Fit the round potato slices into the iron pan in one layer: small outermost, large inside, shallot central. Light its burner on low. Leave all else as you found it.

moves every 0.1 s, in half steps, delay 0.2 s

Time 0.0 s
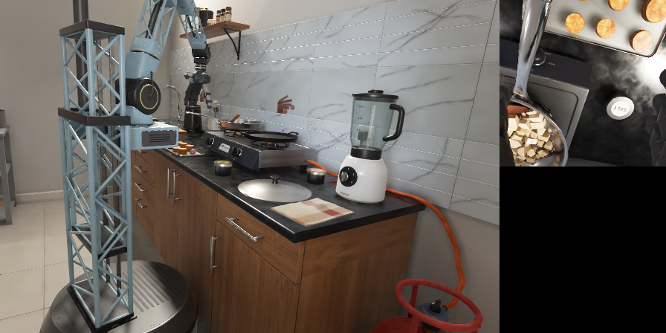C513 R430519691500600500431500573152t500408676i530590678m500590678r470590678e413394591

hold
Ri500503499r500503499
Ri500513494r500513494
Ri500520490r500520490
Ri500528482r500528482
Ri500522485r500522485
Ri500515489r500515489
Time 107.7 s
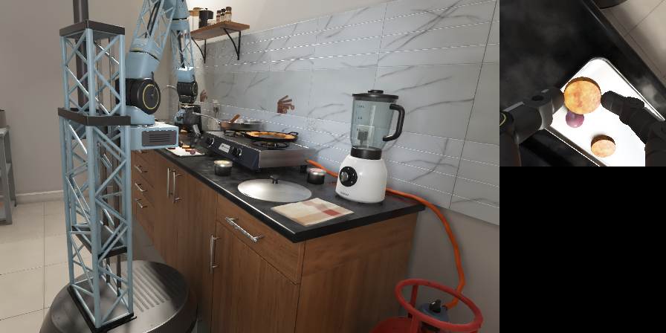C513 R425567640500600500404500529039t500468676i530600674m500530677r470606672e410394593

R591444426500512504500
R598440427501512506500
R604438429501512506500
R608438429501514506500
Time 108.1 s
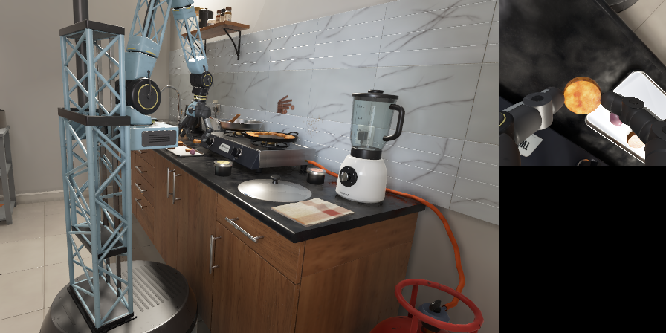C513 R441557625496600502406496535039t500468676i530600674m500530677r470605672e411389575

R611440435501516506500
R614442437501516506500
R618446445501514506500
R621450452503514505500
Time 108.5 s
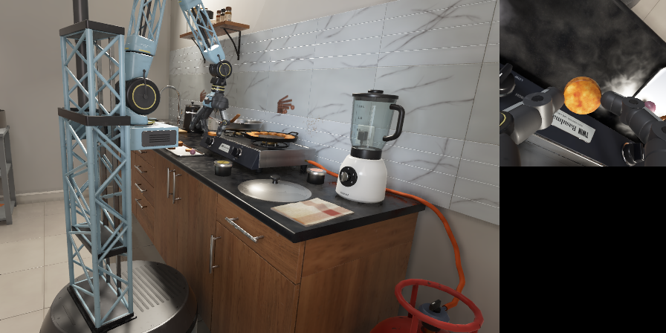C513 R462544612491599505410490543039t500468676i530600674m500530677r470605672e410387563

R626456463503514505500
R631462474502514504500
R634474488500512504500
R631488501502510504500
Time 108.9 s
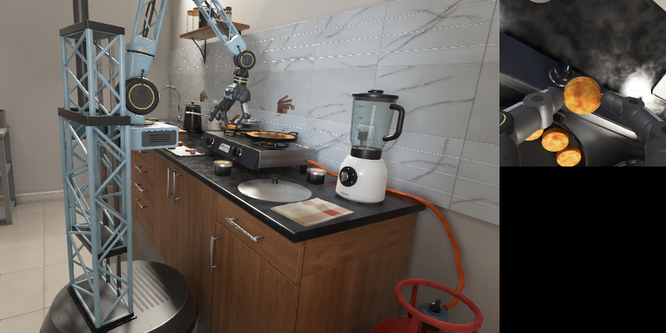C513 R485534602487599508416484551039t500468676i530600674m500530677r470605672e416388563

R615508510501508502500e586532546
R588530514
R554542512500502500500
R526542508
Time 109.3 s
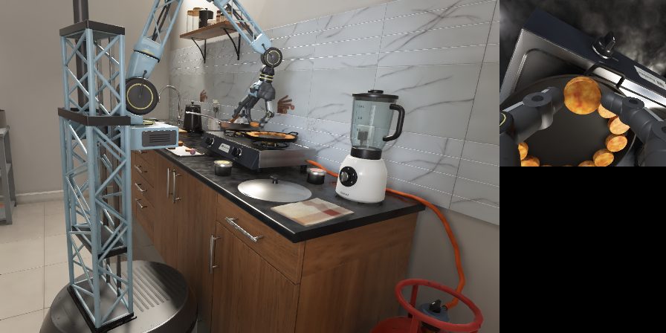C513 R511530601484598511420481557039t500468676i530600674m500530677r470605672e433394570

R510530502
hold
hold
hold
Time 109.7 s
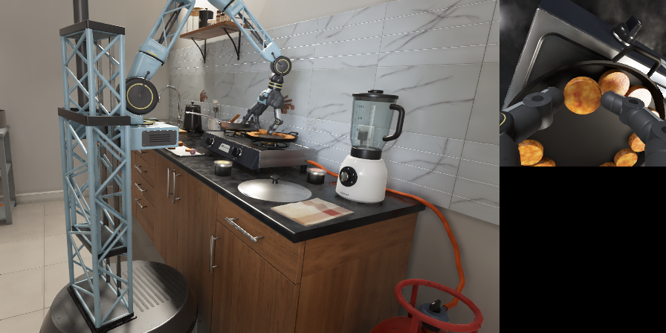C513 R519538603484598511421480558039t500468676i530600674m500530677r470605672e443398575

R497500499
R498504501t500504499m500495499r500505497
R498516501503500501500t500501500m500498500r500502499
R498526501t500499500m500501500r500500501
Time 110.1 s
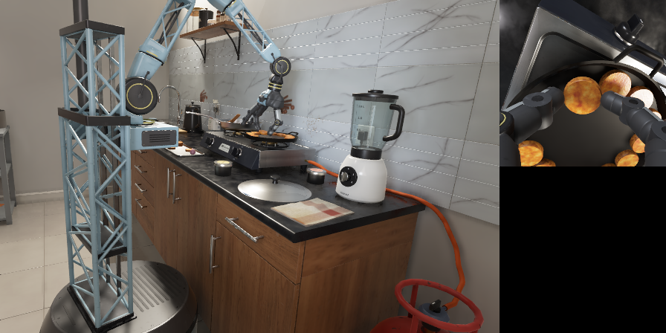C513 R519538603484598511421481558039t500468676i530600674m500530677r470605672e443398575

R499522498501500502500r500498501
Rt500499500m500501500
Rt500497500i500504498m500502500r500503498
R500500500t500494500i500514491m500506500r500512492
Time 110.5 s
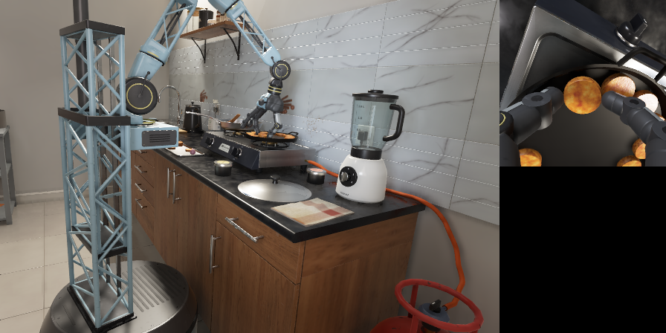C513 R518542603483598512421480558041t500467676i530600674m500531678r470605672e445399575

Rt500493500i500516490m500507500r500513490
Ri500516489r500514489
Ri500512491r500509492
R498486501t500501500i500508493m500499500r500510492
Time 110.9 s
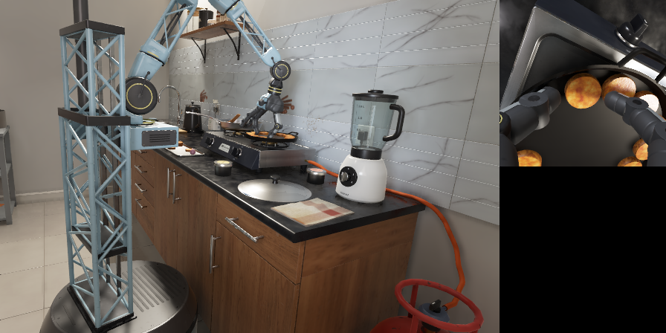C513 R518542603483598512421480558050t500462676i530611667m500536678r470614666e445399575

R497458504t500501500i500505495
R488424512498496501500i500503497
R475398527496490502500r500505496
R457394549493486503500
